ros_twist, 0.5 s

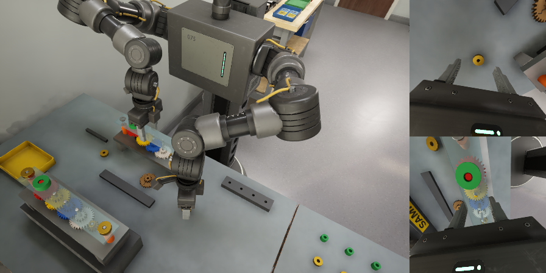R 445 -21 130, 0 0 -100, -100 -2 0, 49. L 553 216 55, -1 0 -100, -86 -51 0, 74. Base. Camera 880 427 774, -60 -32 -73, -53 84 7

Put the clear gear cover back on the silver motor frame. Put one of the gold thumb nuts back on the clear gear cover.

right_twist: {linear: {x: 0.000, y: 0.000, z: -0.023}, angular: {x: 0.00, y: 0.00, z: 0.00}}
right_gripper: {position: 0.039}
left_twist: {linear: {x: 0.000, y: 0.000, z: 0.000}, angular: {x: 0.00, y: 0.00, z: 0.00}}
left_gripper: {position: 0.074}
cmd_vel: {linear: {x: 0.000, y: 0.000}, angular: {z: 0.000}}
